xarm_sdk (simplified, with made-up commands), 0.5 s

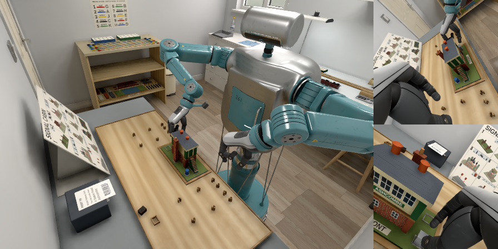R 457 -84 77, 2 19 -98, 100 -2 2, 8, tips 15 30 124, 15 64 126, 7 43 74. L 481 264 232, 0 0 -100, -35 94 0, 17, tips 15 -25 124, 15 -70 126, 7 -43 74. Base. Camera 844 542 680, -46 -66 -59, -84 54 4
right.set_servo_cartesian([456.9, -83.9, 76.5, 179.0, -10.9, 89.1])
right.set_gripper_position(72)
right.move_thumb(14.9, 30.3, 124.2)
right.move_index(15.0, 63.8, 125.8)
right.move_middle(6.6, 43.0, 73.6)
left.set_servo_cartesian([481.5, 264.1, 232.3, 180.0, 0.2, -159.7])
left.set_gripper_position(149)
left.move_thumb(15.0, -24.6, 124.4)
left.move_index(15.1, -69.5, 125.8)
left.move_middle(6.6, -43.4, 74.1)
base.move(0.0, 0.0, 0.0)

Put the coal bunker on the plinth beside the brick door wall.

right.set_servo_cartesian([463.1, -121.0, 110.0, 179.1, -8.4, 104.4])
right.set_gripper_position(73)
right.move_thumb(14.8, 30.4, 124.2)
right.move_index(15.0, 62.8, 125.7)
right.move_middle(6.6, 43.1, 73.9)
left.set_gripper_position(148)
left.move_thumb(15.1, -24.6, 124.4)
left.move_index(15.0, -69.7, 125.8)
left.move_middle(6.6, -43.4, 74.2)
